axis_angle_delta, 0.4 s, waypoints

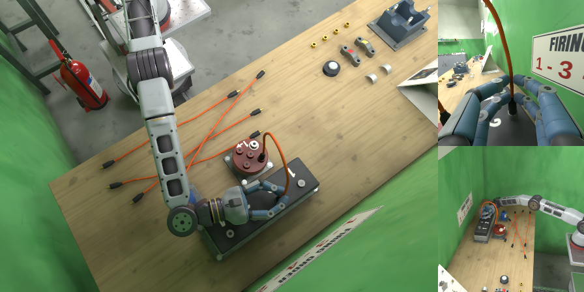R 1110 -51 165, 37 93 -2, 93 -37 -2, 3, tips 19 -8 146, 18 11 147, -18 11 147, -18 -7 146. Base. Camera 1145 -248 926, -29 18 -94, 56 83 -2

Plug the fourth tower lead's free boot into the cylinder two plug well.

position: 0.0 -0.1 0.1; rotation: -0.41 0.91 -0.01 1.9; gripper: 0.0; thumb: 0.0 4.8 -4.1; index: 0.0 -5.8 -6.3; middle: 0.0 -5.9 -6.5; ring: 0.0 5.6 -6.4
base: 0.0 0.0 0.0
